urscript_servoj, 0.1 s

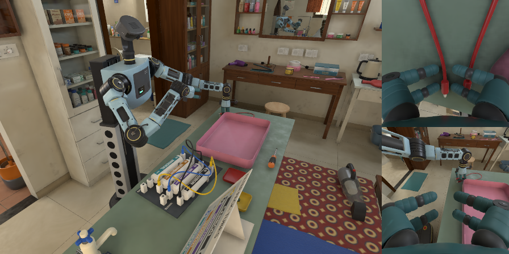R joints 41 33 -36 123 87 -67 68, 405 35 305, 6 89 -45, 100 -7 0, 24, tips 19 -20 109, 19 20 109, -19 20 109, -19 -20 109. L joints 52 34 -35 41 48 -84 95, 568 426 -4, 0 -1 -100, 20 -98 0, 19, tips 19 18 110, 19 -18 109, -19 -18 109, -19 17 109. Torso joints 710. Base. Camera 711 -1143 764, -22 84 -49, 97 25 -1
servoj([0.7209, 0.5793, -0.6200, 2.1477, 1.5204, -1.1680, 1.1914]) # right
rq_move(199) # right
set_thumb([0.019, -0.020, 0.109]) # right
set_index([0.019, 0.020, 0.109]) # right
set_middle([-0.019, 0.020, 0.109]) # right
set_ring([-0.019, -0.020, 0.109]) # right
servoj([0.9009, 0.5882, -0.6166, 0.7134, 0.8351, -1.4703, 1.6660]) # left
rq_move(211) # left
set_thumb([0.019, 0.018, 0.110]) # left
set_index([0.019, -0.018, 0.109]) # left
set_middle([-0.019, -0.018, 0.109]) # left
set_ring([-0.019, 0.017, 0.109]) # left
set_torso([0.710])
set_base([0.000, 0.000, 0.0000])

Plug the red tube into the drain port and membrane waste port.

servoj([0.7215, 0.5778, -0.6208, 2.1443, 1.5209, -1.1682, 1.1894]) # right
set_index([0.019, 0.021, 0.109]) # right
set_middle([-0.019, 0.020, 0.110]) # right
set_ring([-0.019, -0.021, 0.110]) # right
servoj([0.9025, 0.5752, -0.6196, 0.6840, 0.8272, -1.4446, 1.6568]) # left
rq_move(210) # left
set_ring([-0.019, 0.018, 0.110]) # left
set_base([0.000, 0.000, -0.0001])
